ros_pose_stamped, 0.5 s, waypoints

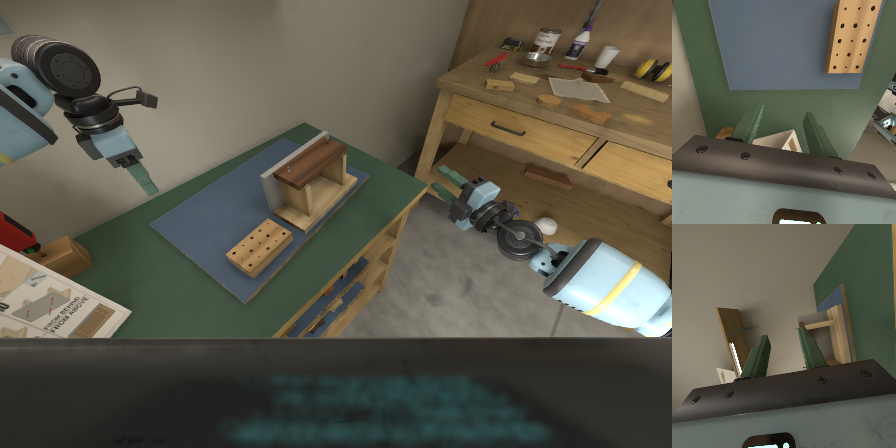R 560 -249 196, 87 49 1, 1 0 -100, 40. L 497 393 246, 1 -1 -100, -76 -65 -1, 57. Base. Head 0 50. Camera 94 0 584, 64 0 -77, 0 -100 0
right_pose: {position: {x: 0.5597, y: -0.2488, z: 0.1960}, orientation: {x: -0.609, y: 0.352, z: -0.362, w: 0.611}}
right_gripper: {position: 0.0398}
left_pose: {position: {x: 0.4973, y: 0.3926, z: 0.2461}, orientation: {x: 0.909, y: -0.417, z: 0.007, w: 0.000}}
left_gripper: {position: 0.0566}
base: {forward: 0.0000, left: 0.0000, turn_left: 0.000}
head: {pan: -0.001, tilt: 0.873}

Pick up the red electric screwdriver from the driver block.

right_pose: {position: {x: 0.5598, y: -0.2486, z: 0.1958}, orientation: {x: -0.609, y: 0.352, z: -0.362, w: 0.611}}
left_pose: {position: {x: 0.4749, y: 0.5172, z: 0.2377}, orientation: {x: 0.998, y: -0.067, z: 0.004, w: -0.003}}
left_gripper: {position: 0.0636}
base: {forward: 0.0000, left: 0.0001, turn_left: 0.000}
